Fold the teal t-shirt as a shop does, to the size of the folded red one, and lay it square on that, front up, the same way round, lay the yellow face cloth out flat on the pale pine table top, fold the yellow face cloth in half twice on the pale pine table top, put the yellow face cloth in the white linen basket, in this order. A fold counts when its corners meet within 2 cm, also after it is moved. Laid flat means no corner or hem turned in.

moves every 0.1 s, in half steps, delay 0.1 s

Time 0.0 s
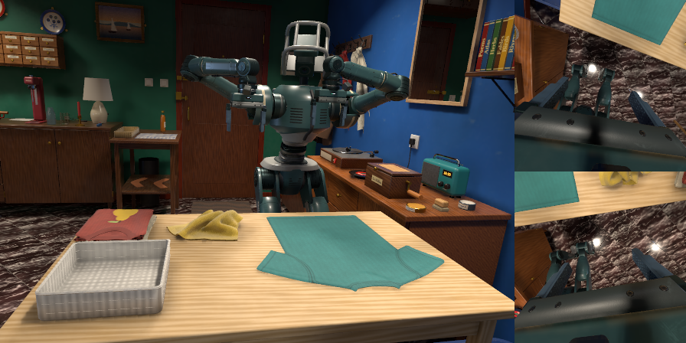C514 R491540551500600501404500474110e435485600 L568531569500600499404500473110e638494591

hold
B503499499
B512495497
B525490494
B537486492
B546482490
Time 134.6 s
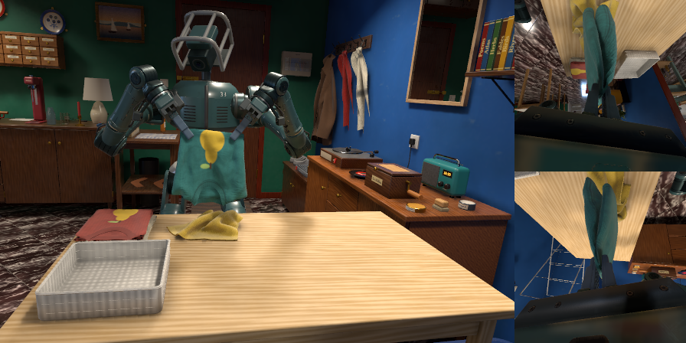C514 R451540491565576489483528595007e372551531 L480538495443576468517472405008e534550560

B501463500
B501464500
B501465500
B501466500
B501467500
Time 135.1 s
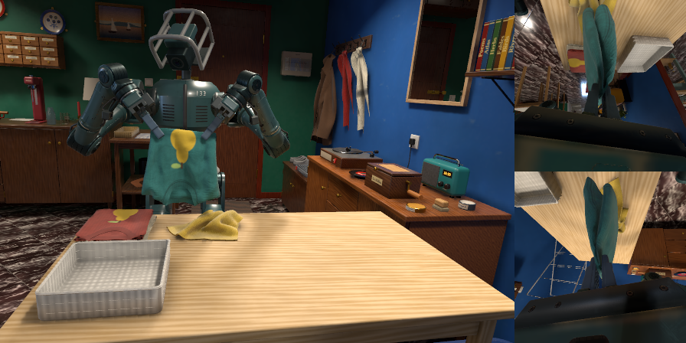C514 R431540487565575489484528595007e353551527 L460538491443576468517472405008e514550556

B501469500
B501471500
B501472500
B500473500
B500475500
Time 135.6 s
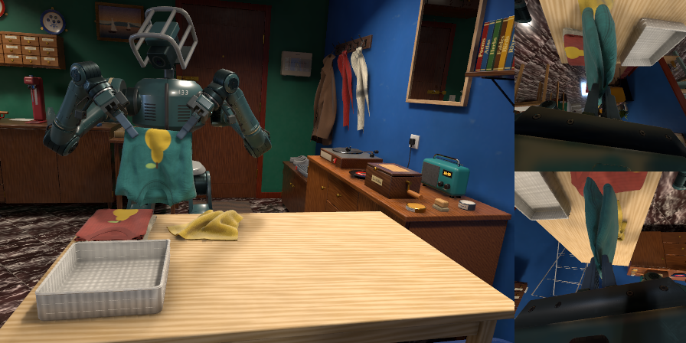C514 R415540484565575489483528595007e337551524 L444538488443576468517472405008e498550553

B501477500
B501480500
B500482500
B500484500
B501485500
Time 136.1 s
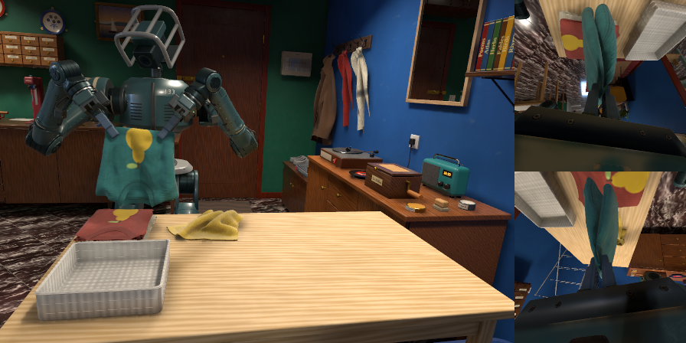C514 R404540482565575489483528595007e328551522 L433538486443576468517472405008e489550551

B501487500
B500490500
B500493500
B500495500
hold
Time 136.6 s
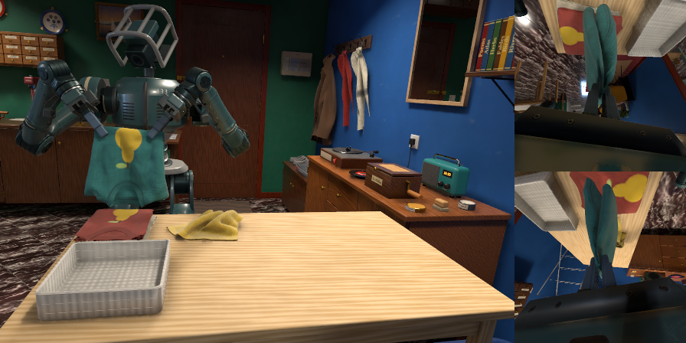C514 R398540480565575489483528595007e321551520 L427538485443576468517472405008e483550550

hold
hold
hold
hold
hold
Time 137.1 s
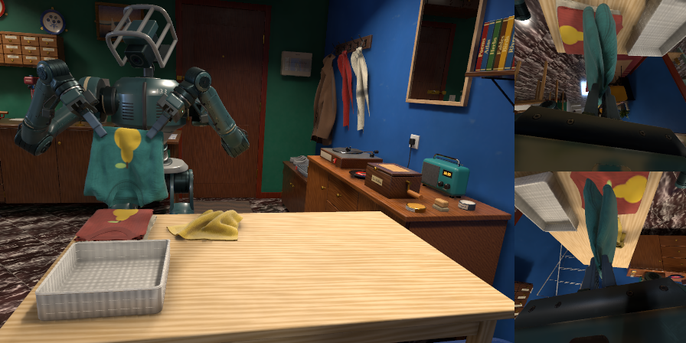C514 R397540480565575489484528595007e321551520 L426538485443576468517472405008e483550550

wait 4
R498500497 L500500496
R497500490497500499500 L497500490497500499500
R495500482 L495500482
R493502474495500498500 L493502474495500498500
R491502464492500498500 L491504464492500498500
